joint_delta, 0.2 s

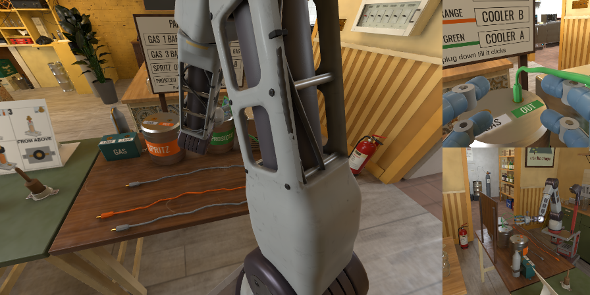R joints 2 19 141 -133 72 -102, 812 -196 272, 68 -73 -7, -73 -68 -3, 46, tips 19 -31 146, 18 31 147, -18 31 147, -18 -31 146. Torso joints 364. Base. Head -35 38. Camera 299 141 547, 65 -45 -62, -57 -82 0

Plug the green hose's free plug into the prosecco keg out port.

R472421542616482557501i500500500m500500501r500500500 B500500500
